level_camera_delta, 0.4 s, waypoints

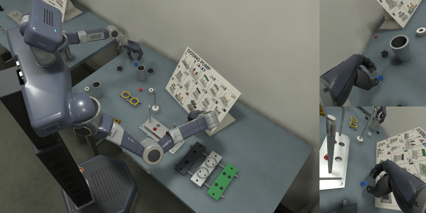R 171 1189 778, 0 100 0, -31 0 95, 28, tips 15 25 124, 24 69 125, 6 68 125, -10 41 66, -22 40 59. L -164 1192 1301, 1 100 -1, -99 0 -14, 24, tips 15 -28 125, 23 -67 126, 6 -67 126, -10 -40 66, -21 -39 60. Base. Camera 2123, 0 79 61, 100 0 0

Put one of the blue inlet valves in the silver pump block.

R499540500501500501500t500500500i500500500m500500500r500500500l500500500 L500500500500500500501t500500500m500500500l500500500 B500500500
